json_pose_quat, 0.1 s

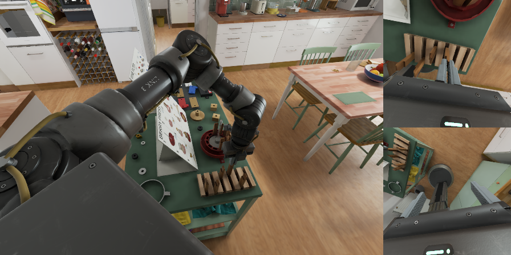R 322 -216 494, 0 0 -100, 0 -100 0, 110. L 517 146 129, 0 0 -100, 75 -66 0, 5. Base. Head 38 46. Camera 114 50 736, 54 43 -73, 62 -78 0
{"right": {"position": [0.322, -0.216, 0.494], "rotation": [0.001, -1.000, 0.001, 0.000], "gripper": 0.110}, "left": {"position": [0.517, 0.146, 0.129], "rotation": [0.001, -0.912, -0.410, 0.000], "gripper": 0.005}, "base": [0.000, 0.000, 0.000], "head": [0.670, 0.810]}

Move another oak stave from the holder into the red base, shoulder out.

{"right": {"position": [0.321, -0.216, 0.494]}, "left": {"position": [0.516, 0.145, 0.173], "rotation": [0.001, -0.929, -0.369, 0.000], "gripper": 0.000}, "base": [0.000, 0.000, -0.001]}
